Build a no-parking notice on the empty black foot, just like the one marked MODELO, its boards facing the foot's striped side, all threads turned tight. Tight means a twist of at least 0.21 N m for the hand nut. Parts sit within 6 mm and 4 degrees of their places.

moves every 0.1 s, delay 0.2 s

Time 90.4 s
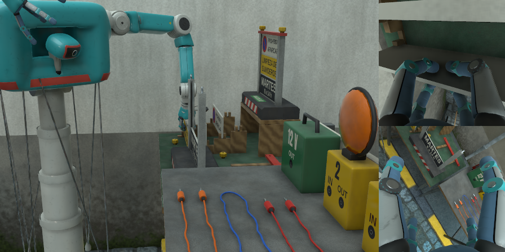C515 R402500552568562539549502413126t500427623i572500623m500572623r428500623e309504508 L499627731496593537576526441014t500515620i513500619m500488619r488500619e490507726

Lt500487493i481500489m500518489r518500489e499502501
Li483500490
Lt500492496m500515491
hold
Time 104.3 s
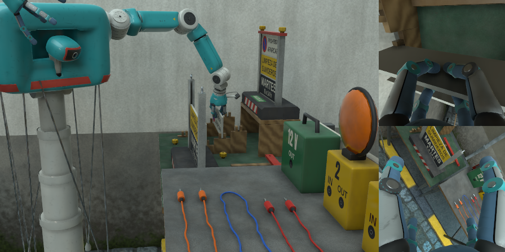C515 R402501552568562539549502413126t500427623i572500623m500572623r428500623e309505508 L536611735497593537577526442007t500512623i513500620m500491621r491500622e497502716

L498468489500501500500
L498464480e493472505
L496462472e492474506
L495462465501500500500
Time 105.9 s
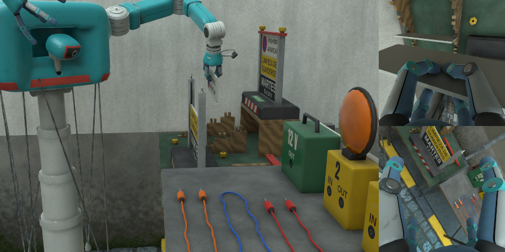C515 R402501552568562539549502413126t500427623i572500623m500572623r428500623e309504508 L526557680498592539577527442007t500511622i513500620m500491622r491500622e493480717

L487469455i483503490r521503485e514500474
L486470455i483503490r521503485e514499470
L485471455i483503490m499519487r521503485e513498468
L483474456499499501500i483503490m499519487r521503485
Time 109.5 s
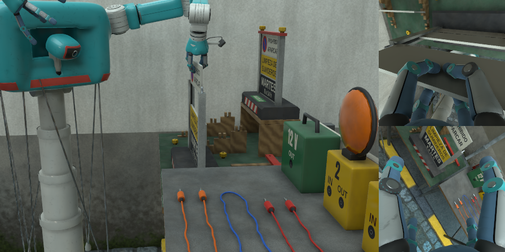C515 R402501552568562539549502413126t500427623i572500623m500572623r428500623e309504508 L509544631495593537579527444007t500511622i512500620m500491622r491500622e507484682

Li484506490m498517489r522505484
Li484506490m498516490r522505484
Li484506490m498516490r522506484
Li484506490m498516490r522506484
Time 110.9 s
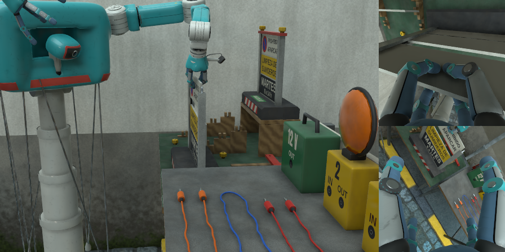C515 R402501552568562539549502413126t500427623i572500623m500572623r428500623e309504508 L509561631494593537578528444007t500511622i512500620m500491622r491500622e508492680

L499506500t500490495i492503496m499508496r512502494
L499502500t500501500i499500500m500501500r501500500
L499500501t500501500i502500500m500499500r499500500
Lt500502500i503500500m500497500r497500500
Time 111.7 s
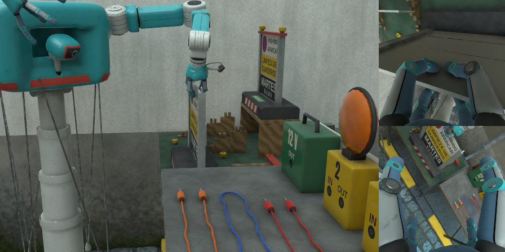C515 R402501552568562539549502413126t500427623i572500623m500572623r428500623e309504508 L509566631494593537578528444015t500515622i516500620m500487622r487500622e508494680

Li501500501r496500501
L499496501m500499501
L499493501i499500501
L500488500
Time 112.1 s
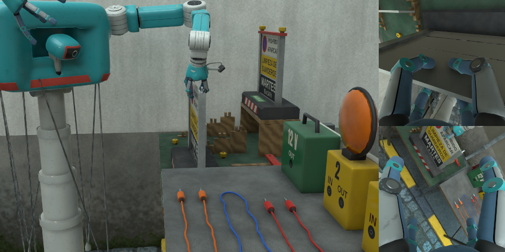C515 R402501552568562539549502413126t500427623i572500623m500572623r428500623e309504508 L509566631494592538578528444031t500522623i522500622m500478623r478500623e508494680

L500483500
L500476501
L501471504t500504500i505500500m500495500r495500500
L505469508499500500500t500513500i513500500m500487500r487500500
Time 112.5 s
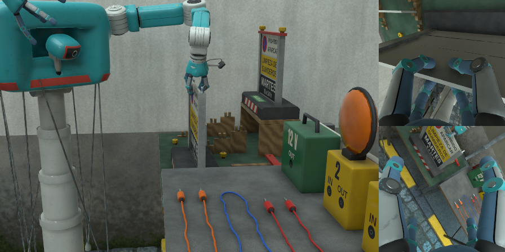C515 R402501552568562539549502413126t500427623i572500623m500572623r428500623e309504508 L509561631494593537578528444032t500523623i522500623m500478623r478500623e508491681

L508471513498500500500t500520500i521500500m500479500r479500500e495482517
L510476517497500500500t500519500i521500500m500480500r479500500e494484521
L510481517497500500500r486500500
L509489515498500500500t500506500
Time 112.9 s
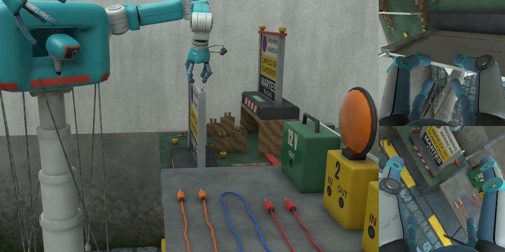C515 R402501552568562539549502413126t500427623i572500623m500572623r428500623e309504508 L511550634494593536578527443054t500534623i532500624m500467624r468500623e507486685

L506495511498500500500
L503498506
hold
hold
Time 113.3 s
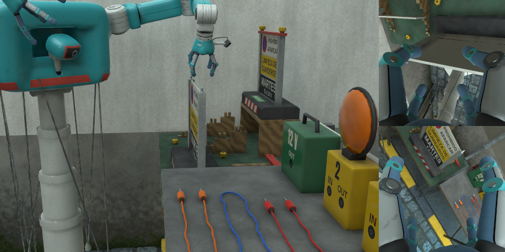C515 R402501552568562539549502413126t500427623i572500623m500572623r428500623e309504508 L515545640494595532578524442079t500546623i547500623m500454623r454500623e504483693

hold
hold
hold
L500499500
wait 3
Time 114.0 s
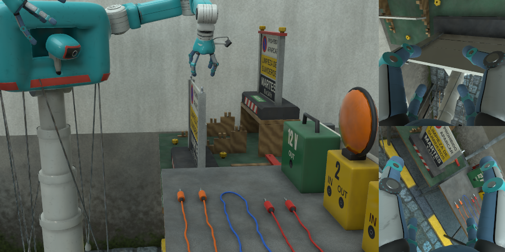C515 R402501552568562539549502413126t500427623i572500623m500572623r428500623e309504508 L516545640494595532578524442079t500547623i547500623m500454623r454500623e504483693

B504500496
B514500486
L501500499 B528499469
B541498454
R501501495 L501500495 B551498444
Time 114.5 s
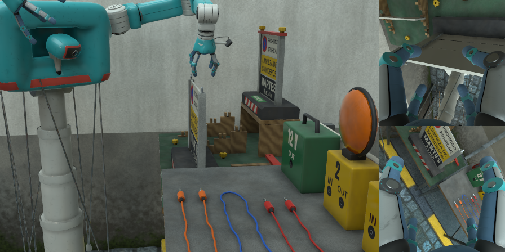C515 R402500550569562538547501412126t500427623i572500623m500572623r428500623e308504505 L518545635495595532577524440079t500547623i547500623m500454623r454500623e510483683

B556498439
B557496439
R499499500 B552495447
B544493462
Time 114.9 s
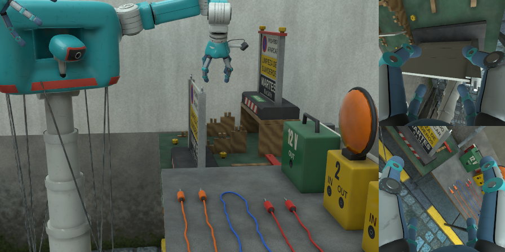C515 R402501530574562528534502406126t500427623i572500623m500572623r428500623e302504501 L528545598499595532567524430079t500547623i547500623m500454623r454500623e526483651

B532492484
R500497504 L500498505 B516491507
hold
hold
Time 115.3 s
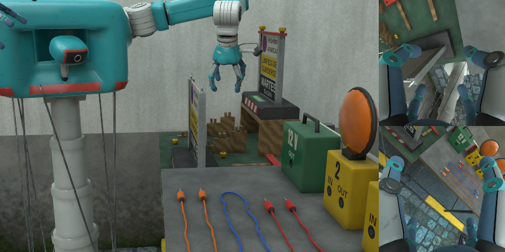C515 R397501510577562515517502401126t500427623i572500623m500572623r428500623e295504499 L533545554505594533554525420079t500547623i547500623m500454623r454500623e540483611

hold
hold
hold
hold
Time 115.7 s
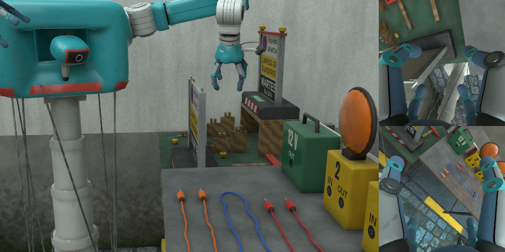C515 R399500510577562517520502402126t500427623i572500623m500572623r428500623e297504496 L534545560504595532557524421079t500547623i547500623m500454623r454500623e540483614

hold
hold
hold
B500500500
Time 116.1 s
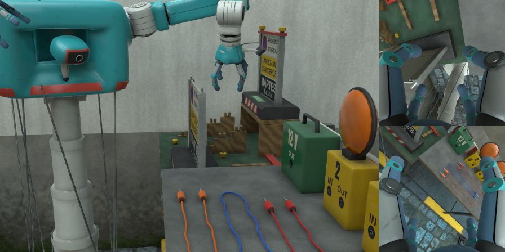C515 R400500511577562517521502402126t500427623i572500623m500572623r428500623e297504496 L534545561504595532557524422079t500547623i547500623m500454623r454500623e539483614

R500501501 L500501501e501507501
R500507501e499508500 L500507501e502516501
R499515502e499515501 L499515502e502524501
R499521502e498520501 L499522502e502529500
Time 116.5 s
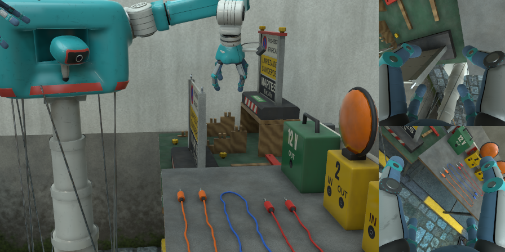C515 R400501510577562517521502402126t500427623i572500623m500572623r428500623e298505495 L535545560504595532557524421079t500547623i547500623m500454623r454500623e540484614

R500522500e498521501 L500523500e501529500
R500522500e499522500 L500522499e501529500
R500522501e499523500 L499521500e501530500
R499522501e500523500 L499521501e501529501
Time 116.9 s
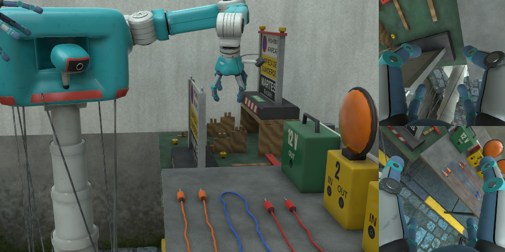C515 R400510510577562517521502402126t500427623i572500623m500572623r428500623e297512496 L534554560504595532557524422079t500547623i547500623m500454623r454500623e540495615

R499520501e500522499 L500520501e501528500
R500520501e500521499 L500520501e501528500
R500521501e500522499 L500522501e501529500
R500519501e500521499 L500519501e501529500
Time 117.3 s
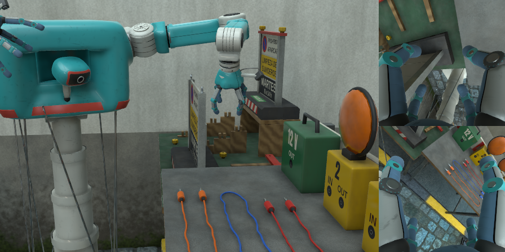C515 R400520510577562517521502402126t500427623i572500623m500572623r428500623e297522496 L534564560504595532557524422079t500547623i547500623m500454623r454500623e541508615

R499513501e501517498 L499512501e501526500
L499504500e501516501
hold
hold
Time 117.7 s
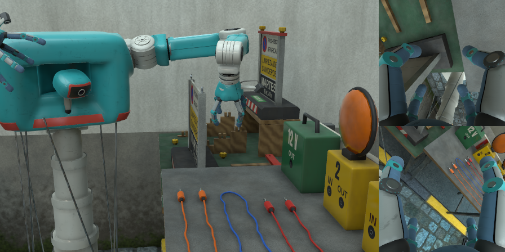C515 R400529510577562517521502402126t500427623i572500623m500572623r428500623e297531495 L534573560504595532557525421079t500547623i547500623m500454623r454500623e541521615

hold
hold
L503502505499500500500
L506505512498499500500
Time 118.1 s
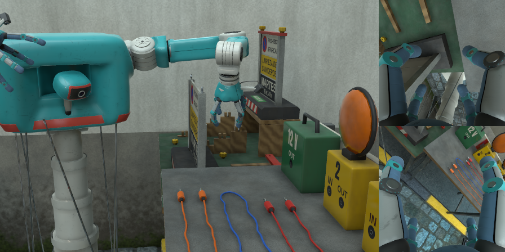C515 R400528510577562517521502402126t500427623i572500623m500572623r428500623e297531495 L534573560504595532557524421079t500547623i547500623m500454623r454500623e542521615

L512509521496498500500
L517514528495498500500
R500499501 L522519535494497500500
L526523539493496500500
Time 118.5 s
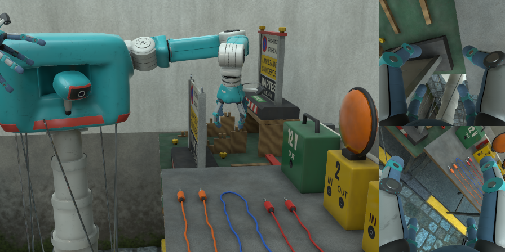C515 R400528510577562517521502402126t500427623i572500623m500572623r428500623e297531495 L538576566504596528558521422079t500547623i547500623m500454623r454500623e541518625

L528524540493496499500
L529525541494496499500
L529525540494496500500
L530526538493496500500
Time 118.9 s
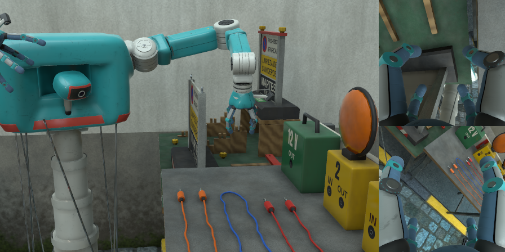C515 R400528510577562517521502402126t500427623i572500623m500572623r428500623e297531495 L550587583503598519563513423079t500547623i547500623m500454623r454500623e536509641

L530526537494496500500
L531527538494495500500
L531527537494495500500
L531528536495496500500
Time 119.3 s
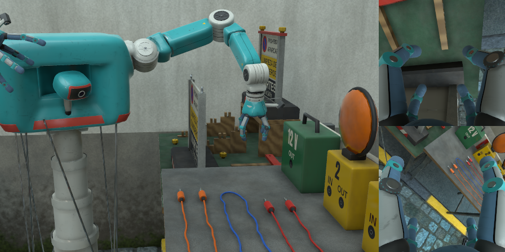C515 R400528510577562517521502402126t500427623i572500623m500572623r428500623e297531495 L561597597502599512567508426079t500547623i547500623m500454623r454500623e533505645

L531529534496496500500
L532529533496496500500
L531531532496496500500
L530532530497496500500
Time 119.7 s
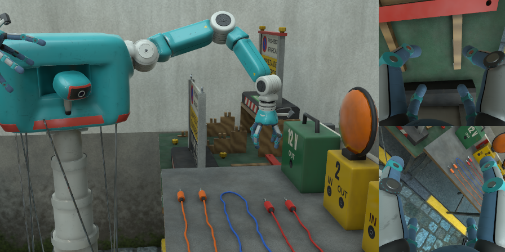C515 R400528510577562517521502402126t500427623i572500623m500572623r428500623e297531495 L575609612501600504572502430079t500547623i547500623m500454623r454500623e534508646

L526530525498497500500
L521526520499497500500
L514519513
L509512508
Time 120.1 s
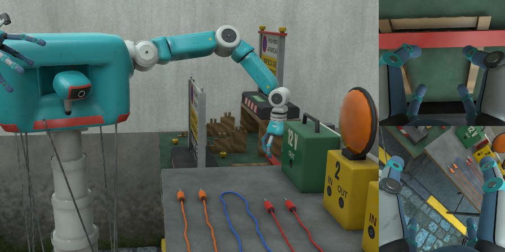C515 R400528510577562517521502402126t500427623i572500623m500572623r428500623e297531495 L589625625500600499576499435079t500547623i547500623m500454623r454500623e538525643

L504505503
hold
hold
hold
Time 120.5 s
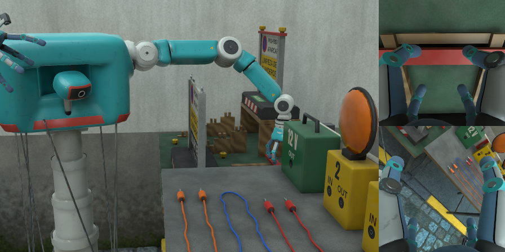C515 R400528510577562517521502402126t500427623i572500623m500572623r428500623e297531495 L592630628500600499577499436079t500547623i547500623m500454623r454500623e538529642

L500501501
L501504500500499500500t500496500i496500500m500504500r504500500
L501510500t500495500i495500500m500505500r505500500
L501514499t500495500m500505500
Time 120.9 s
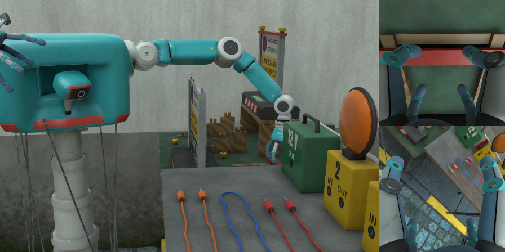C515 R400528510577562517521502402126t500427623i572500623m500572623r428500623e297531495 L592631628500600499577499436078t500546623i546500623m500454623r454500623e539530642

L500517500t500495500i495500500m500505500r505500500e501515493
L500517500t500498500
L500514499t500492499i488500498m500512498r512500498
L500511500t500495500i495500500m500505500r505500500
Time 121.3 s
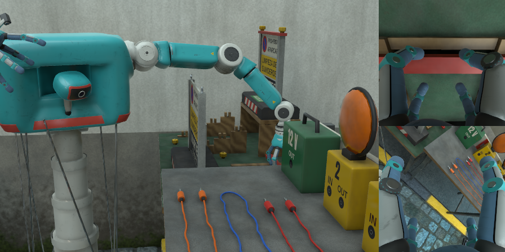C515 R400528510577562517521502402126t500427623i572500623m500572623r428500623e297531495 L593638628500600499577499437067t500540623i541500623m500460623r460500623e539537639

L500506501t500495500i495500500m500505500r505500500
L500503501t500496501i496500501m500504501r504500501
Lt500496500i495500500
Lt500495500i495500500m500505500r505500500
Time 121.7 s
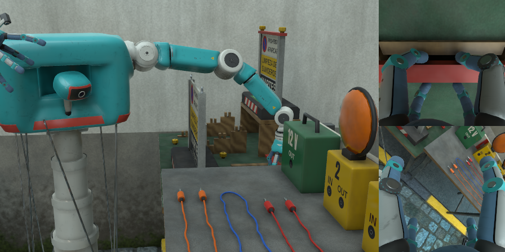C515 R400528510577562517521502402126t500427623i572500623m500572623r428500623e297531495 L593641628500600499577499437053t500534623i534500623m500467623r467500623e539541638

Lt500495500i494500500m500505500r506500500
Lt500499500i499500500m500502500r502500500
Lt500494498i490500497m500511497r510500497
L499496500t500488495i481500492m500519492r519500492
L499492500t500483493i476500489m500524489r524500489
L499482499i477500490
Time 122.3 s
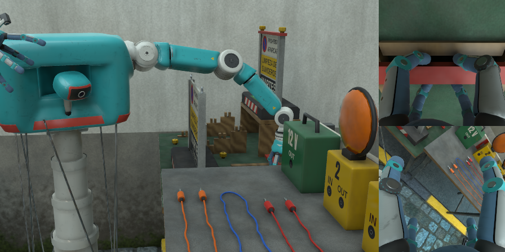C515 R400528510577562517521502402126t500427623i572500623m500572623r428500623e297531495 L593642628500600499577499437045t500530623i530500623m500471623r471500623e539540639

L497472496500501500500i478500491m500522491r522500491
L494462493499503501500t500486495
L490454489499504501500
L486450485498506501500
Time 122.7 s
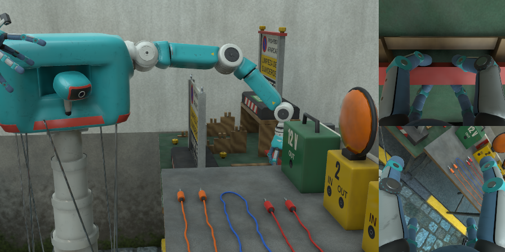C515 R400528510577562517521502402126t500427623i572500623m500572623r428500623e297531495 L592633627500600499577499436043t500529622i528500622m500472623r473500622e539530641

L483449482498508502500
L481450480498508502500
L480452478497509501500
L478453477497509501500
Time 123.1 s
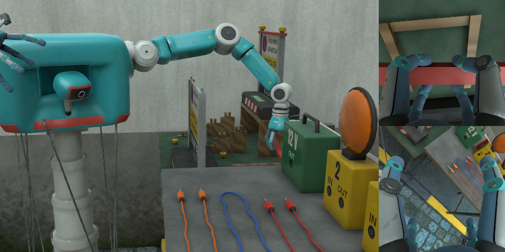C515 R400528510577562517521502402126t500427623i572500623m500572623r428500623e297531495 L585612620498600497570499428043t500529622i529500622m500472623r473500622e535511646

L477453476498509502500
L476455475498509502500
L475457473497509501500
L473458472497509501500
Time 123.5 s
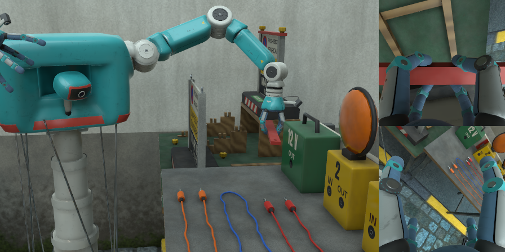C515 R400528510577562517521502402126t500427623i572500623m500572623r428500623e297531495 L576592609496600494559498420043t500529622i528500622m500472623r473500622e528498649

L472458471497509501500
L472460471498509501500e491491506
L471463470498508501500e495496505
L470464469498508501500
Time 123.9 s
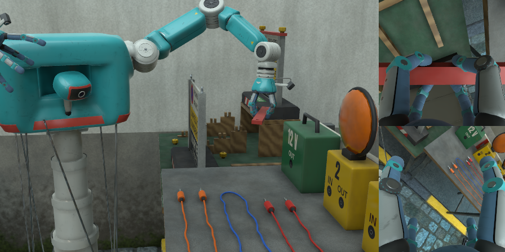C515 R400528510577562517521502402126t500427623i572500623m500572623r428500623e297531495 L564575597494599491548495412043t500529622i528500622m500472623r473500622e523491652

L468465468498508500500
L467468467498508500500
L467470466499508500500
L466472465499508500500
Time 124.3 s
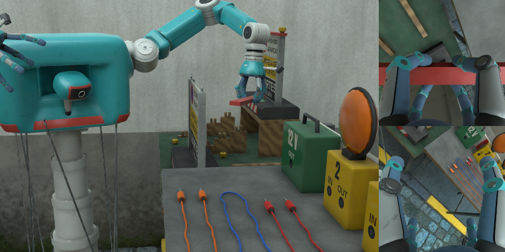C515 R400528510577562517521502402126t500427623i572500623m500572623r428500623e297531495 L552561585493599489538493408043t500529622i529500622m500472623r473500622e522490652

L465473464499507499500
L463475464500507499500
L463478463500507499500
L463481462500506499500
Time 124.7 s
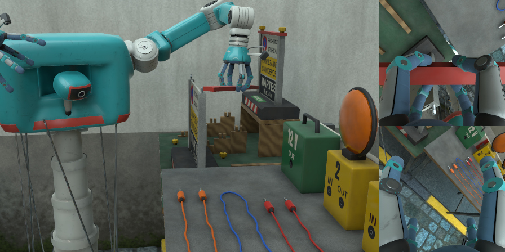C515 R400528510577562517521502402126t500427623i572500623m500572623r428500623e297531495 L535548568493599489526491404043t500529622i528500622m500472623r473500622e532501643

L461483462500506499500e519534438
L459485461501506499500e508515435
L459488462502506498500e500500440
L459492462502506498500e493488444
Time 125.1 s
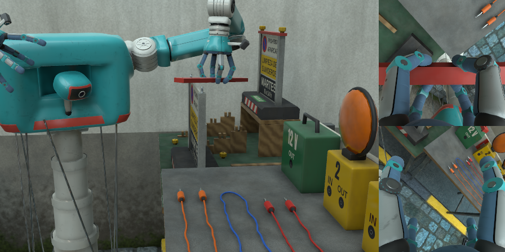C515 R400528510577562517520502402126t500427623i572500623m500572623r428500623e297531495 L519541551493599490516492402043t500529622i528500622m500472623r473500622e541515617

L460495462501505498500e488482449
L464497466501504498500e486485455
L469499472501504499500e486489463
L478500480501503499500e489491475
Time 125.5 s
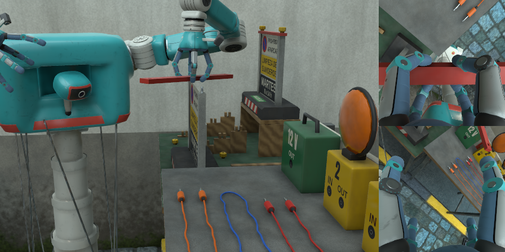C515 R400528510577562517521502402126t500427623i572500623m500572623r428500623e297531495 L502538535496600494508494400043t500529622i528500622m500472623r473500622e536510595

L487499488e492492485
L494499495e496496493
Le499500498
hold
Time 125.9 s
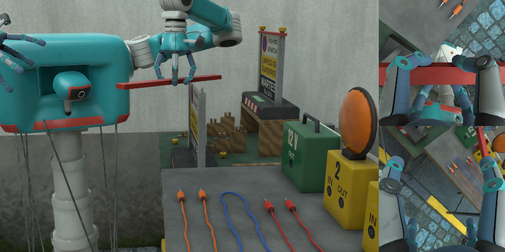C515 R400528510577562517521502402126t500427623i572500623m500572623r428500623e297531495 L493539527497600496505496400043t500529622i528500622m500472623r473500622e533507586

hold
hold
L499498502
B499500503
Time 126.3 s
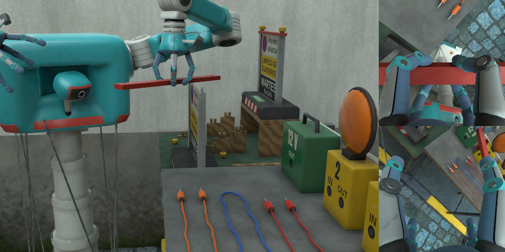C515 R400528510577562517521502402126t500427623i572500623m500572623r428500623e297531495 L493539526497600496505496400043t500529622i528500622m500472623r473500622e533507587

B494500513
B488500528
R499498504 B482500541
L500497504 B477501553
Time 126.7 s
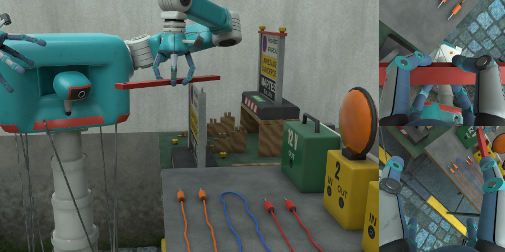C515 R401529511576562519523502403126t500427623i572500623m500572623r428500623e299531494 L494539530497600496507496400043t500529622i528500622m500472623r473500622e532507594

R500499501 B473502565
R501499500 Lt500485494i478501491m501521491r521501491 B470503577
Li478501491m501521491r521501491 B468504586
L500498501i478501491m501522491r521501491 B467504595
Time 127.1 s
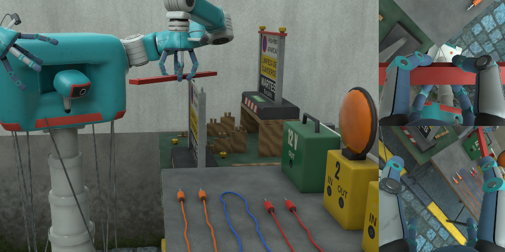C515 R406528522573562529535502406126t500427623i572500623m500572623r428500623e308531491 L496539553498600495520496402043t500529622i528500622m500472623r473500622e525507622

Li478501491m501522491r521501491 B468506598
Li478501491m501522491r521501491 B472508593
Li478501491m501522491r521501491 B476509587
Li478501491m501522491r521501491 B480510578
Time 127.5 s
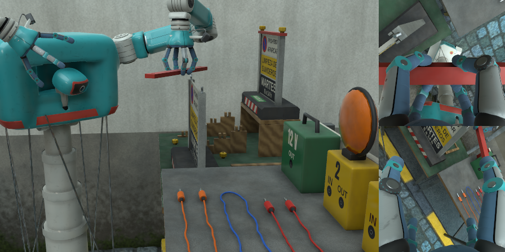C515 R412528536567562541550502414126t500427623i572500623m500572623r428500623e320531488 L496538581499600495536496407043t500529622i528500622m500472623r473500622e514507650

L500499499i478501491m501522491r521501491 B486512565
Li478501491m501522491r521501491 B492513550
Li478501491m501522491r521501491 B498514532
L501499498i478501491m501522491r521501491 B503515525
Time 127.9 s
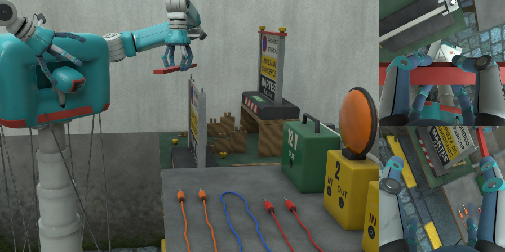C515 R418528547560562550563502422126t500427623i572500623m500572623r428500623e334531486 L493538604500600495550495413043t500529622i528500622m500472623r473500622e501507675

R499499499 Li478501491m502522491r521501491 B509516527
Li478501491m502522491r521501491 B514517532
Li478501491m502522491r521501491 B518518535
Li478501491m502522491r521501491 B520519541
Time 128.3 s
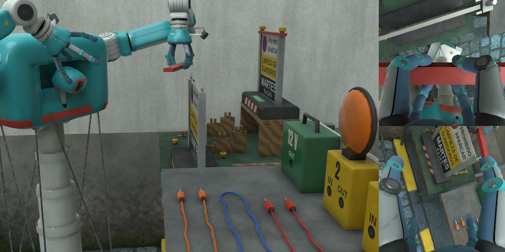C515 R429528551553562558573502432126t500427623i572500623m500572623r428500623e358531479 L496538619500600495562496421043t500529622i528500622m500472623r473500622e494507692

R500499500 Li478501491m502522491r521501491 B522521546
Li478501491m502522491r521501491 B523523548
Li478501491m502522491r521501491 B521524546
Li478501491m502522491r521501491 B519526539
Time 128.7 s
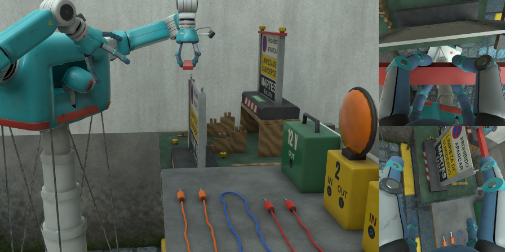C515 R447528556543562566583502445126t500427623i572500623m500572623r428500623e385531473 L502538633501600495573496432043t500529622i528500622m500472623r473500622e489507703

Li478501491m502522491r521501491 B516528527
Li478501491m502522491r521501491 B511530513
Li478501491m502522491r521501491 B505531499
Li478501491m502522491r521501491
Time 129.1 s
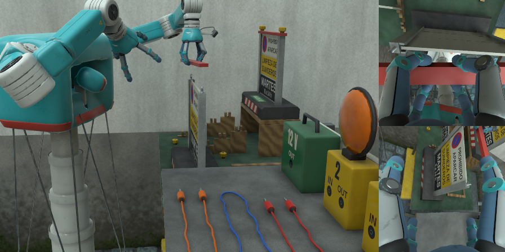C515 R468528564529562573592502462126t500427623i572500623m500572623r428500623e424531471 L507539651502600495585496448043t500529622i528500622m500472623r473500622e479507718

L496497499i478501491m502522491r521501491
Li478501491m502522491r521501491
Li478501491m502522491r521501491
Li478501491m502522491r521501491
